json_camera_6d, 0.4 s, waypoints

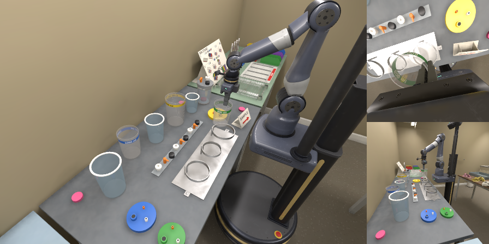R 222 -100 1013, -4 79 61, 51 -50 70, 4. Base. Camera 1636, 2 -78 -63
{"arm": {"position": [0.222, -0.100, 1.013], "rotation": [-0.858, -0.340, 0.385, 0.512, -0.504, 0.695], "gripper": 0.004}, "base": [0.000, 0.000, 0.000]}

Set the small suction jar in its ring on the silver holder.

{"arm": {"position": [0.170, -0.008, 0.920], "rotation": [-0.858, -0.337, 0.388, 0.512, -0.494, 0.703], "gripper": 0.000}, "base": [0.000, 0.000, 0.000]}
